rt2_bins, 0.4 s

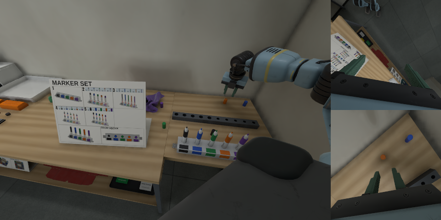R 506 -668 113, 11 -23 -97, -91 -42 0, 34. L 464 374 490, 0 0 -100, 0 100 0, 110. Base. Head -31 42. Camera 183 -43 524, 63 -38 -67, -51 -86 0

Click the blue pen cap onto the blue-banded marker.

0 100 62 111 129 128 139 176 128 128 128 128 128 128 0 128 128 128 128 128
